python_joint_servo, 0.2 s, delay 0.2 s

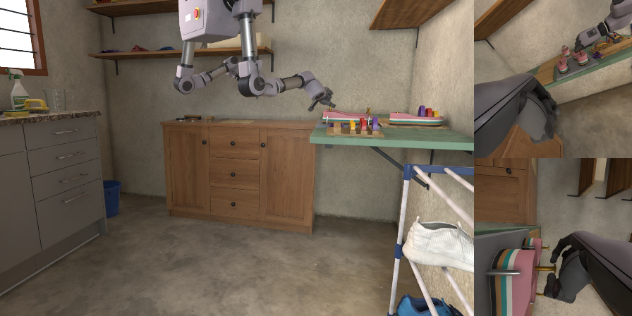R joints -3 4 103 53 -32 -107, 566 -213 968, 87 -15 -48, 33 89 31, 10, tips 15 28 109, 22 62 110, 5 44 69, -12 41 61, -27 38 55. L joints -12 13 131 42 -73 -20, 399 192 1004, 10 -26 -96, -80 55 -23, 0, tips 21 -44 80, 20 -46 124, 5 -44 74, -11 -40 67, -27 -38 60. Torso joints 587. Base. Camera -699 -1281 1049, 53 82 -22, 84 -55 0
right.servo_j([-0.057, 0.062, 1.800, 0.924, -0.557, -1.860])
right.gripper.move(0.010)
right.move_thumb(0.015, 0.028, 0.109)
right.move_index(0.022, 0.062, 0.110)
right.move_middle(0.005, 0.044, 0.069)
right.move_ring(-0.012, 0.041, 0.061)
right.move_little(-0.027, 0.038, 0.055)
left.servo_j([-0.218, 0.224, 2.279, 0.726, -1.282, -0.354])
left.gripper.move(0.000)
left.move_thumb(0.021, -0.044, 0.080)
left.move_index(0.020, -0.046, 0.124)
left.move_middle(0.005, -0.044, 0.074)
left.move_ring(-0.011, -0.040, 0.067)
left.move_little(-0.027, -0.038, 0.060)
torso.move(0.587)
base.move(0.000, 0.000, 0.000)

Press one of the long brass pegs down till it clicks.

right.servo_j([-0.064, 0.061, 1.812, 0.915, -0.561, -1.851])
right.gripper.move(0.012)
right.move_thumb(0.015, 0.027, 0.108)
right.move_index(0.023, 0.065, 0.110)
right.move_middle(0.005, 0.044, 0.074)
right.move_ring(-0.011, 0.040, 0.066)
right.move_little(-0.027, 0.037, 0.059)
left.move_thumb(0.021, -0.044, 0.081)
left.move_index(0.020, -0.046, 0.125)
left.move_little(-0.027, -0.037, 0.060)
